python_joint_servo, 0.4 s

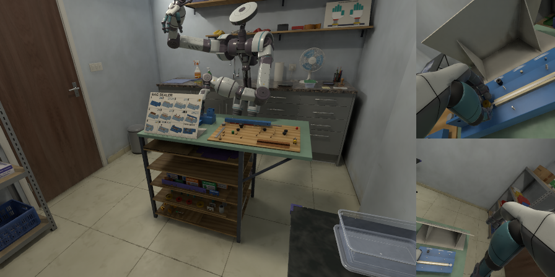R joints 113 47 -57 104 -104 106 -131, 649 -221 1495, 0 0 -100, 100 0 0, 119, tips 21 -14 152, 30 130 154, 6 130 155. L joints 52 20 -59 110 7 -107 79, 624 -16 914, 0 1 -100, -92 -39 0, 19, tips 21 -38 154, 34 -78 154, 9 -78 154. Torso joints 543. Base. Camera 1834 1043 1395, -70 -58 -41, -63 78 -4
right.servo_j([1.981, 0.826, -0.993, 1.814, -1.820, 1.858, -2.279])
right.gripper.move(0.119)
right.move_thumb(0.021, -0.014, 0.152)
right.move_index(0.030, 0.130, 0.154)
right.move_middle(0.006, 0.130, 0.155)
left.servo_j([0.904, 0.342, -1.037, 1.916, 0.119, -1.865, 1.372])
left.gripper.move(0.019)
left.move_thumb(0.021, -0.038, 0.154)
left.move_index(0.034, -0.078, 0.154)
left.move_middle(0.009, -0.078, 0.154)
torso.move(0.543)
base.move(0.000, 0.000, 0.000)

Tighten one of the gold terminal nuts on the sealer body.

left.servo_j([0.905, 0.341, -1.038, 1.915, 0.119, -1.866, 1.371])
left.gripper.move(0.000)
left.move_thumb(0.022, -0.048, 0.152)
left.move_index(0.033, -0.072, 0.153)
left.move_middle(0.009, -0.072, 0.153)
